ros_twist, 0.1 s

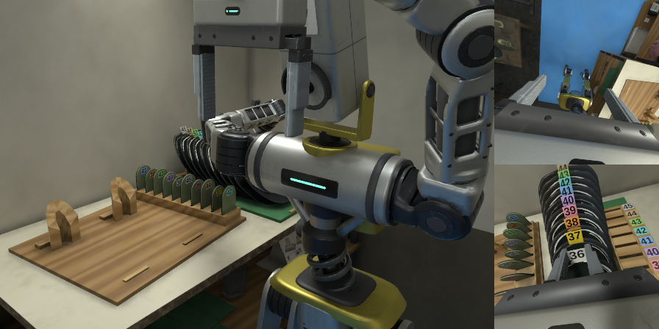R -425 -597 210, 0 -75 -66, -100 0 0, 31. L 395 84 531, 0 0 -100, 0 -100 0, 110. Base. Camera 753 372 628, -74 -59 -31, -63 78 1

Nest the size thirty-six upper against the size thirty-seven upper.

right_twist: {linear: {x: 0.003, y: -0.036, z: -0.052}, angular: {x: -0.05, y: -0.08, z: 0.00}}
right_gripper: {position: 0.000}
left_twist: {linear: {x: 0.000, y: 0.000, z: 0.000}, angular: {x: 0.00, y: 0.00, z: 0.00}}
left_gripper: {position: 0.110}
cmd_vel: {linear: {x: 0.000, y: 0.000}, angular: {z: 0.00}}
